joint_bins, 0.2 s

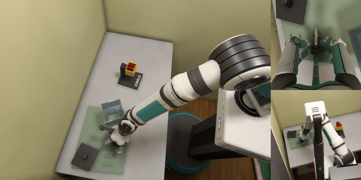R joints -28 49 102 42 13 122, 574 315 891, 21 28 -94, -66 -67 -35, 50, tips 0 -32 147, 32 -10 147, 20 27 146, -19 27 147, -32 -10 147. Torso joints 799. Base. Camera 491 407 1716, 9 -45 -89, -95 -32 6

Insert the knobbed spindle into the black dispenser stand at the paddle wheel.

128 130 127 132 127 124 47 128 134 128 122 130 128 125 124 128 131 124 128 133 130 128 128 128 128 128
